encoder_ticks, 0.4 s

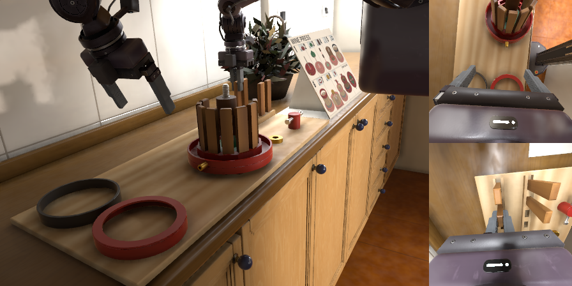R joints 106 31 -132 53 -70 31 23, 620 -365 119, 0 0 -100, -100 1 0, 11. L joints 129 59 -129 107 -58 35 -126, 477 206 217, 0 -46 -89, -100 -1 0, 110. Torso joints 818. Base. Camera 12 644 360, 55 -76 -35, -83 -56 -7
3249,2405,542,2655,1257,2396,2312,11,3521,2719,579,3270,1393,2447,611,110,818,0,0,2048

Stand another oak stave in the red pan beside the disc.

3324,2422,582,2735,1182,2376,2372,6,3522,2719,579,3271,1393,2447,610,110,818,0,0,2048
